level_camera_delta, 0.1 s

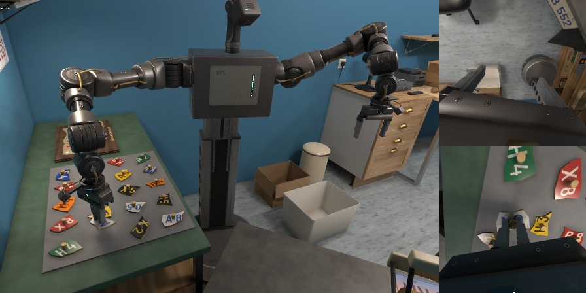R -360 642 698, 0 100 -1, -87 0 50, 14. L 634 462 1043, 0 100 0, -98 0 -19, 110. Base. Camera 718, 2 46 89, 100 -4 0

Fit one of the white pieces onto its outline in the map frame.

R468497543501506500495 L499499500500500500500 B500500500
